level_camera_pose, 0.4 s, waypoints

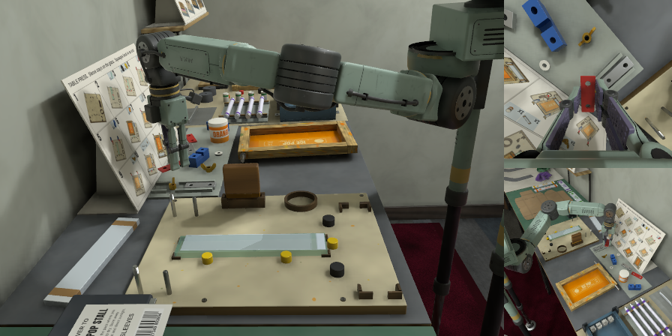R -204 384 908, 0 100 0, 63 0 -78, 23. Base. Camera 454, -3 42 91, 100 7 0
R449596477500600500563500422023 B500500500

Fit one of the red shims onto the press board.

R450587455500600500596500474014
